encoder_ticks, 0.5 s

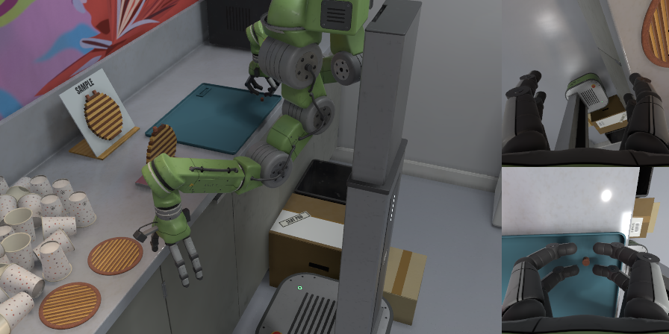R joints 30 -29 83 50 130 124 -74, 409 -421 27, 0 -14 -99, -100 1 0, 20, tips 19 -18 131, 18 18 131, -18 18 130, -18 -18 131. L joints 62 -22 62 76 113 156 -159, 251 517 43, 0 0 -100, 87 -50 0, 126, tips 18 74 147, 18 -74 147, -18 -74 147, -18 74 147. Torso joints 770. Base. Camera -308 1288 940, 34 -75 -56, -92 -40 -3
2389,1715,2991,2620,3523,3463,1201,20,19,-18,131,18,18,131,-18,18,130,-18,-18,131,2753,1793,2759,2908,3336,3822,242,126,18,74,147,18,-74,147,-18,-74,147,-18,74,147,770,0,0,2048

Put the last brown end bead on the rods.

2389,1718,2986,2619,3523,3455,1203,21,19,-18,131,18,18,131,-18,18,130,-18,-17,131,2753,1792,2759,2909,3336,3822,243,126,18,74,147,18,-74,147,-18,-74,147,-18,74,147,770,0,0,2048
